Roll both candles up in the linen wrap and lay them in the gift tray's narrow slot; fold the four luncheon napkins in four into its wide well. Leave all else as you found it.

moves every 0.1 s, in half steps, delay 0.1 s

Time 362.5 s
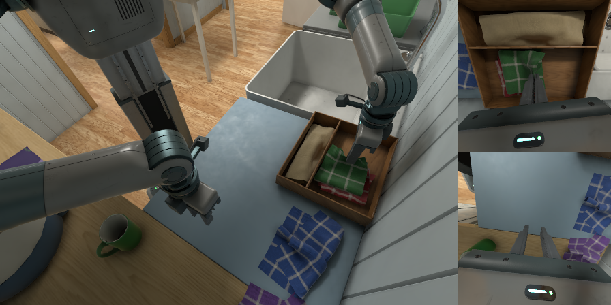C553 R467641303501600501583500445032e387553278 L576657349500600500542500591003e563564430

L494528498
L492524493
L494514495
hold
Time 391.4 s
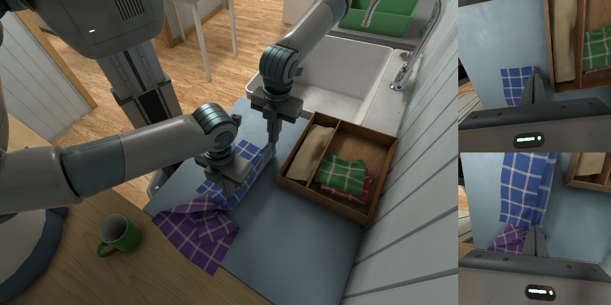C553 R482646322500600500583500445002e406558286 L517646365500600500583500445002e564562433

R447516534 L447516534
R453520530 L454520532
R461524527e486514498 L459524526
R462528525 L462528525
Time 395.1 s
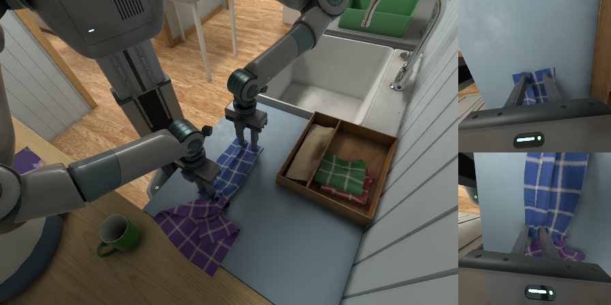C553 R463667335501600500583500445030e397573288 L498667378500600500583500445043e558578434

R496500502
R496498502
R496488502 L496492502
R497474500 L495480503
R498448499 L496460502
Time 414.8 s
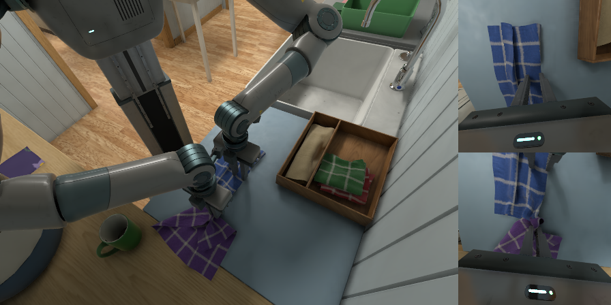C553 R471665314501600500583500445008e396567285 L490667347500600500583500445025e548582407

L502442504
L502446507500498500500
L503458508500484500500e511480499
L504468511500468500500
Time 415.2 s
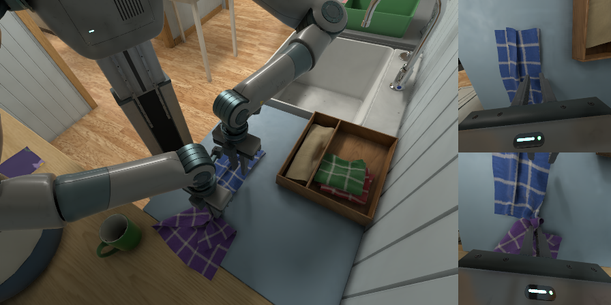C553 R471665314501600500583500445008e396567285 L491658348500600500585500447025e550578407

L504476511500458500500
L504480514500454500503
L505482515500452500500
L506482518500452500500
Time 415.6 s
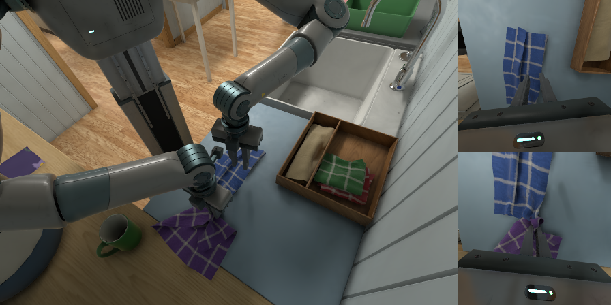C553 R471664314501600500583500445008e396567285 L492655350500600500595500470028e551578410

L507484519500452500500
L507484522500452500500
L507484522500452500500
L510484525500452500500
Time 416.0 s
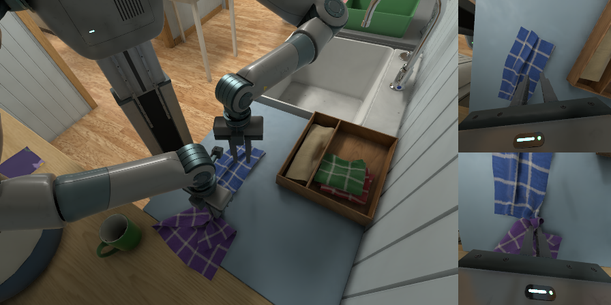C553 R471665314501600500583500445008e396567285 L493652353500600499600500498028e552580414

L509488526500452500500
L511488528500452500503
L511490530501450498500
L512490532500452500500e508500531
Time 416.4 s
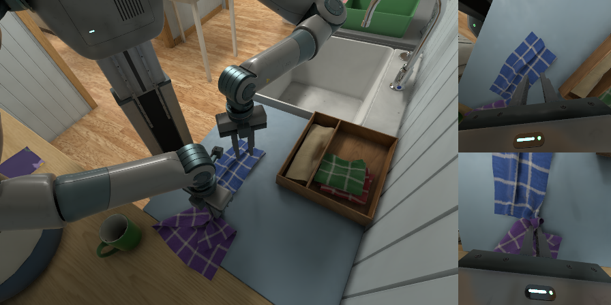C553 R471665314501600500583500445008e396567285 L495650358500600500596500527031e553581420

L512490535500452500500
L514490536500452500500
L514492539500452500500
L516494540500452500500
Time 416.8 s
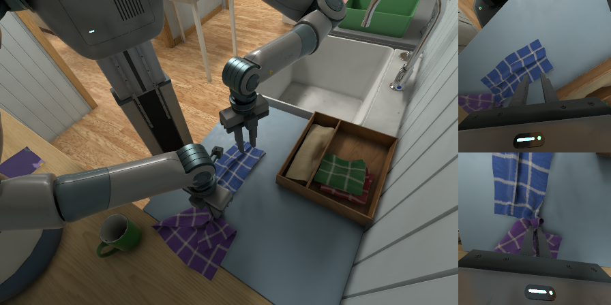C553 R471665314501600500583500445008e396567285 L498649364500600500585500553031e555581426

L516494540500452500500
L516496543500452500500
L516496543500452500500
L517498544500454500500
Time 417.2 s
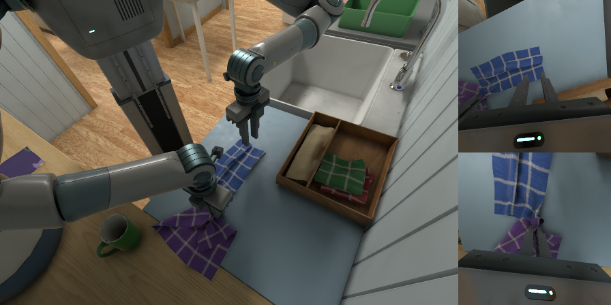C553 R471665314501600500583500445008e396567285 L501648371500600499567500574031e556582435

L509498532500468500500
L506498518
hold
hold
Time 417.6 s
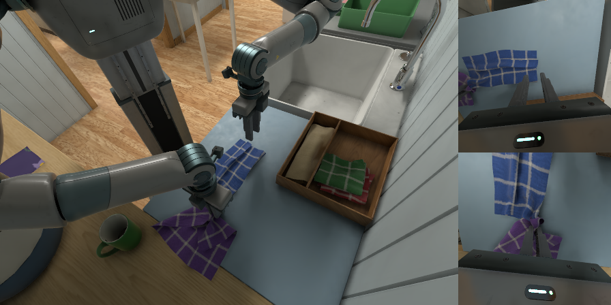C553 R471665314501600500583500445008e396567285 L503648375500600499556500583031e557582440

L497498500
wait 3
L496498502
hold
hold
L475518492500504500514
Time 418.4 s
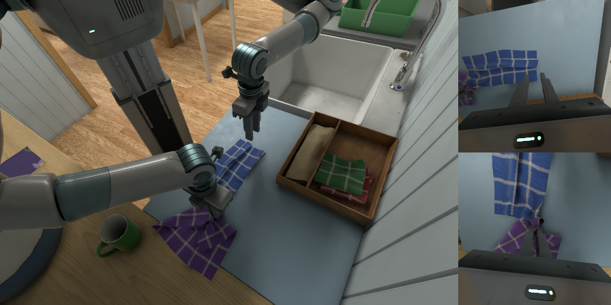C553 R471665314501600500583500445008e396567285 L503648375500600499556500583031e557582440

L456538483500508500525
L442552479500512500500
L442554479501514498512
L450548481500514500500e469534460
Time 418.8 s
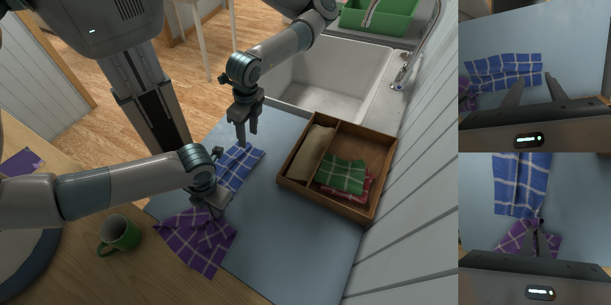C553 R471665314501600500583500445008e396567285 L496654372500600500560500580067e552589434

L458544485500514500512e476526466
L468538491500514500500
L476534495498514499500
L486528498
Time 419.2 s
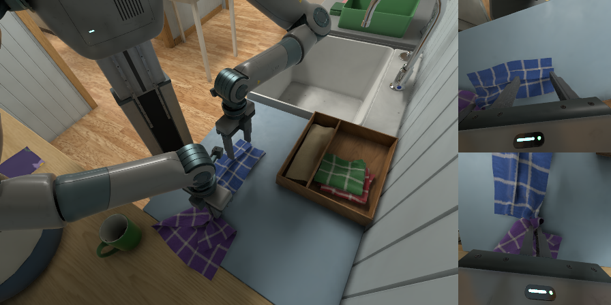C553 R471665314501600500583500445008e396567285 L490662369500600500566500575080e548593430

L493524499
L496518502
L496514502
L495508503
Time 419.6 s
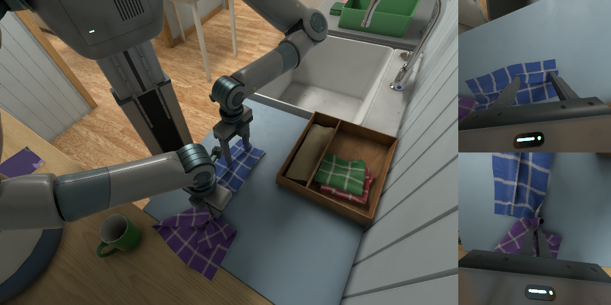C553 R471665314501600500583500445008e396567285 L488666369501600500568500573080e547594430

L490504505
L487502510
L481500513
L478500516
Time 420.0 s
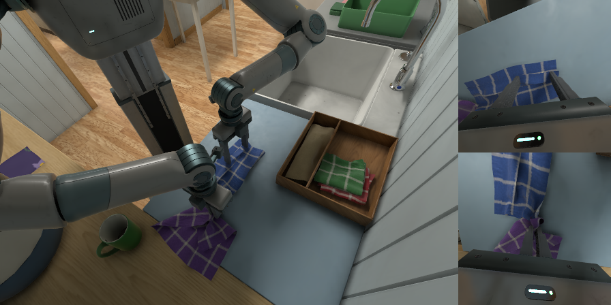C553 R471665314501600500583500445008e396567285 L487667370501600500568500573080e546595430

L474500517
L476500516
L477500514
L481500513
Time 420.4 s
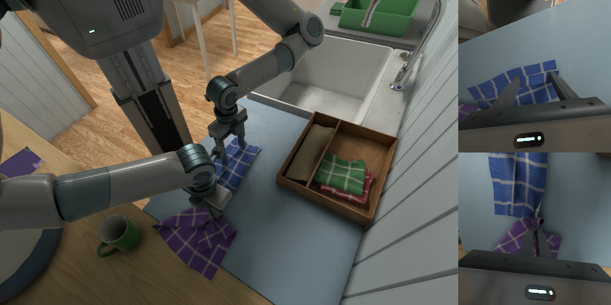C553 R471665314501600500583500445008e396567285 L483667373501600500568500573080e545597430

L487500510
L492500506
hold
L499488502
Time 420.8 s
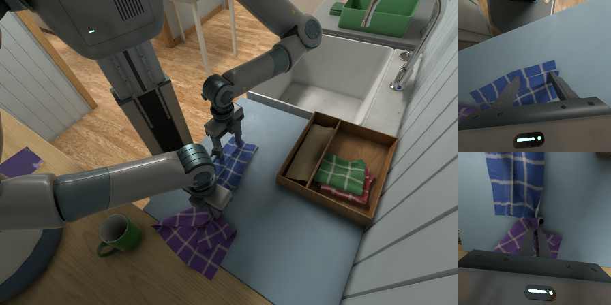C553 R471665314501600500583500445008e396567285 L482667374501600500568500573080e544598430

L502474501
L504462501
L507458501500500500484
L516468503500498500500
